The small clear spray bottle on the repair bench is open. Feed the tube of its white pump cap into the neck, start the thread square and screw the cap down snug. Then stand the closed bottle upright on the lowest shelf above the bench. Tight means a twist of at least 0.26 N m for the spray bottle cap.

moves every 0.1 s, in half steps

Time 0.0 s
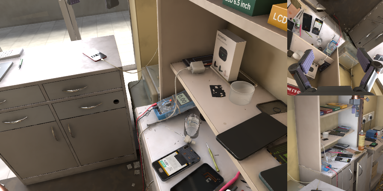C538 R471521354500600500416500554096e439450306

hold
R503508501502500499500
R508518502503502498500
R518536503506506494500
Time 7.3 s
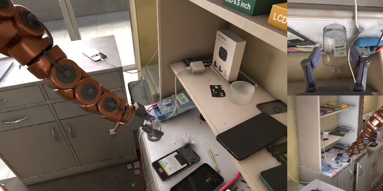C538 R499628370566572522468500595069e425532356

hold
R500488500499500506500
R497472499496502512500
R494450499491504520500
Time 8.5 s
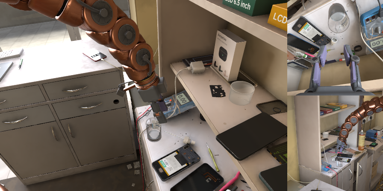C538 R507608364529596499519495598039e450506346

R546542483509538514497
R544552491507524507500
R538562493508514505500
R534558498507510503500
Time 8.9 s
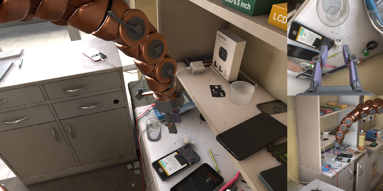C538 R516619362522598499540492591036e466514343

R528548496506506501500
R519536497504504500500
R512522500
R504512500
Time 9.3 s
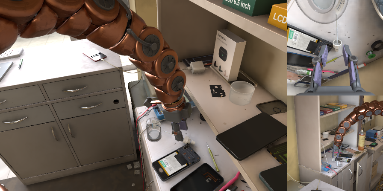C538 R521627361521598501543490590036e472520341

hold
hold
hold
R504506502501500502497
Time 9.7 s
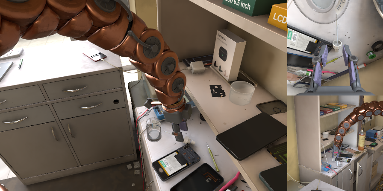C538 R521627361521598501543489590036e473520341

R509514504
R512522504501500502500
R510526505501500502500
R511524503501500502500
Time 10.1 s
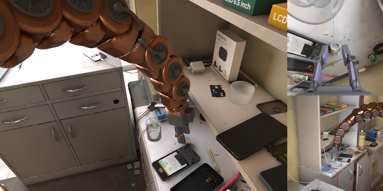C538 R523632362520598502544490589033e477524340

R508520502
R504516500
R502512499
R502506499
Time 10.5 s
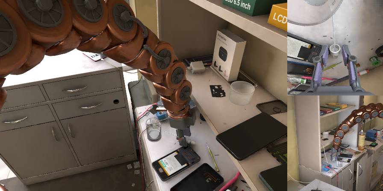C538 R524635362520598502543490589033e479527340

hold
hold
R498500501500500500489
hold
hold
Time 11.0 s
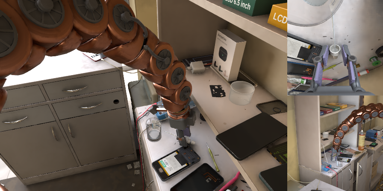C538 R524636362520598502543490589029e479528340

hold
hold
hold
R500496500500502500496
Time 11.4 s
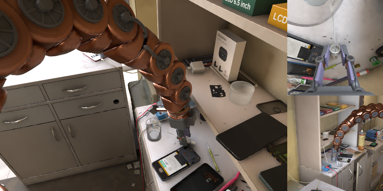C538 R524635362520598502544490589025e479528340

R497492499500504500500
R494488501500514500500
R490488504500528500500
R487492506500544500500
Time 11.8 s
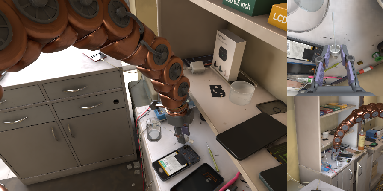C538 R523633362520598499557489582025e478526341

R486496509500554500500
R488498510500560500500
R486500509498562501500
R488502507500558500500
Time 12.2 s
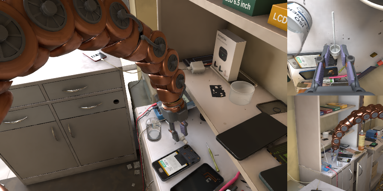C538 R520633364517598490586490549025e477528343

R488504507500552500500
R489506509500542500500
R492512505500530500500
R494512501499516498500
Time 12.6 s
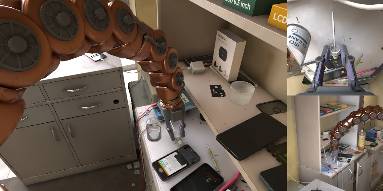C538 R518635366514598486597489524025e479530345

R497508502499508498510
R498504501500504500506
hold
hold
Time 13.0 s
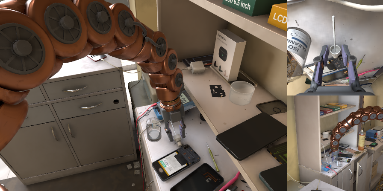C538 R517636366514598485597489521032e479531346

R500498500503500501500
R499498498509498504500
R500498496517496508500
R500496493527496514500
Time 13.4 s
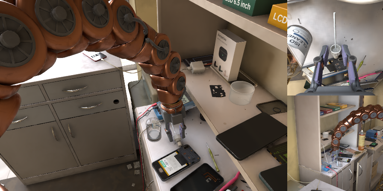C538 R517635365510599494597491522031e480529344

R504492495538494516500
R502494492540494511500e529472456
R500496496535496504500
R501498497532498499500
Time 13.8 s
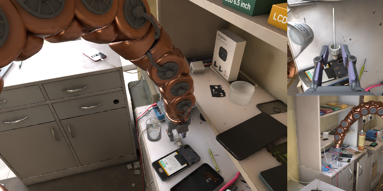C538 R518634364504597522597491523031e486523335

R501500497531498497500e527494460
R499502494528496496500
R502500496528496496500e535504443
R498504497528496499500
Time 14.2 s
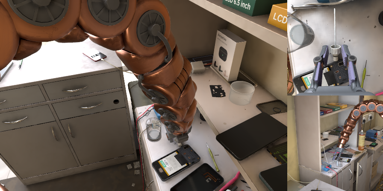C538 R518635363506590543596484521031e493522324

R502502499527496497500
R499502498527496497500e535528428
R499504498533494500500
R503506501542492507500
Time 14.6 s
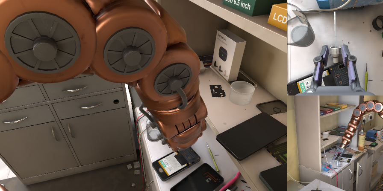C538 R517635363504578563596479520031e502528307

R504506500537492510500
R503504498524494508490
R500502500512496504500
hold
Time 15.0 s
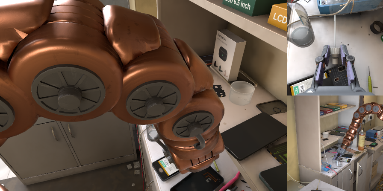C538 R518636363499567574596480520025e508537298

hold
R500500500501500502500
R500500500501500502496
hold
hold
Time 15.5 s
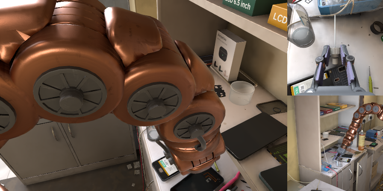C538 R518636363498567574596481520025e508538298

R499494498
R497482499499500498500
R492462498492504495500
R489444497485506491500
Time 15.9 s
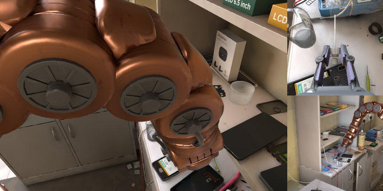C538 R517632363500568573596480519025e506533297

R490428499477508486500
R487424499472512482500e434398523
R483418496467512478500e420390531
R482414497462510477500e408386549
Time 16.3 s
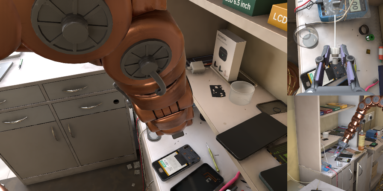C538 R514616362515580558594471516025e493512300

R478420499460508478500e408400553
R479442501467498481500e439438527
R482462502473490486500e470472505
R485472502475488490500e478482502
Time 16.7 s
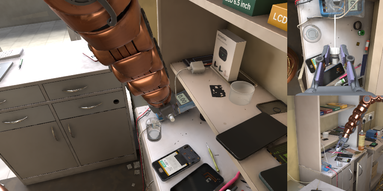C538 R510603362525589539590463525025e480498306

R483470503476486489500e478482509
R478472509468472487500e477488517
R470474516459454488500e478494525
R464474518452442488500
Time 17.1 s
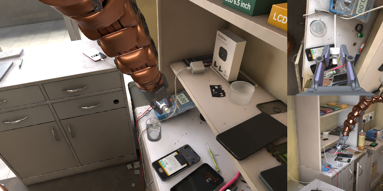C538 R505598364526594524578465551025e476496308

R461472520448434485500
R463474521448432478500
R466482517453434470500
R472488513458438460500e420484576
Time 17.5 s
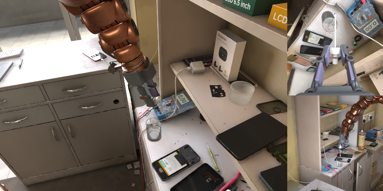C538 R497593367534594503539483591025e465493323

R478496507464440450500e420502557
R486500504472444444500e430518539
R492500505481452443500e434528537
R499500506489462448500e433532544
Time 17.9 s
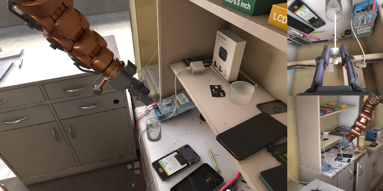C538 R494593368567574505495498600025e450495333

R506500506495474454500
R509500504499486465500
R507500503502494477500e470526528
R507500500503498489500
